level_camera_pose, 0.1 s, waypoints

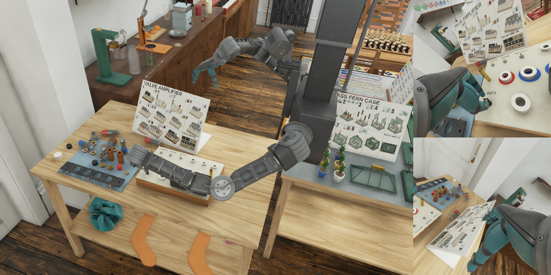R 15 753 1339, 0 100 0, -94 0 34, 96, tips 15 -12 123, 21 106 124, 4 106 125, -13 107 122. L -248 1024 1015, 0 100 6, 16 6 -98, 5, tips 15 -33 124, 16 -61 125, 7 -45 72, -10 -40 66. Base. Camera 1936, 2 63 77, 100 -3 0
R504688585500600500406500534096t500500500i500500500m500500500r500500500 L438756504500600506516506402005t500500500i500500500m500500500r500500500 B500500500

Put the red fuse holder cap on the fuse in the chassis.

L438752504499600506517506402006i499501500m500501501
